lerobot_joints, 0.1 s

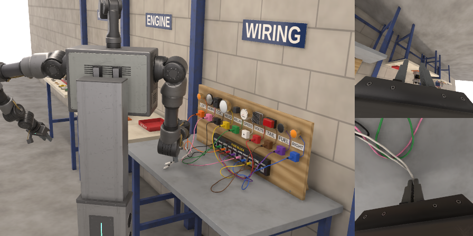R joints 8 -5 9 93 -63 -103 -73, 436 -226 46, 5 -11 -99, -80 -60 3, 3. L joints 19 84 -84 110 20 -14 70, 383 487 137, 69 -18 -71, 26 97 0, 30. Torso joints 936. Base. Camera -1596 -484 865, 95 12 -27, 13 -99 3
{"right_j1.pos": 7.6, "right_j2.pos": -4.9, "right_j3.pos": 8.7, "right_j4.pos": 92.8, "right_j5.pos": -62.7, "right_j6.pos": -103.2, "right_j7.pos": -73.5, "right_grip.pos": 3, "left_j1.pos": 18.9, "left_j2.pos": 83.6, "left_j3.pos": -84.4, "left_j4.pos": 110.3, "left_j5.pos": 19.9, "left_j6.pos": -14.5, "left_j7.pos": 69.9, "left_grip.pos": 27, "t1.pos": 936.1, "forward.pos": 0.0, "left.pos": 0.0, "turn_left.pos": 0.0}

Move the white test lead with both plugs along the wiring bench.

{"right_j1.pos": 1.4, "right_j2.pos": -5.1, "right_j3.pos": 11.8, "right_j4.pos": 99.0, "right_j5.pos": -64.1, "right_j6.pos": -101.6, "right_j7.pos": -77.1, "right_grip.pos": 0, "left_j1.pos": 18.9, "left_j2.pos": 83.5, "left_j3.pos": -84.4, "left_j4.pos": 110.1, "left_j5.pos": 19.9, "left_j6.pos": -14.4, "left_j7.pos": 69.9, "left_grip.pos": 27, "t1.pos": 937.2, "forward.pos": 0.0, "left.pos": 0.0, "turn_left.pos": 0.0}
